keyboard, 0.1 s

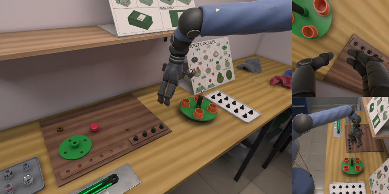R 123 448 673, -7 100 0, -47 -3 -88, 39, tips 0 -32 176, 15 30 178, -15 30 178. Base. Camera 574, 3 55 83, 100 -6 0

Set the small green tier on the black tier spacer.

> a20 f2 s11 x1
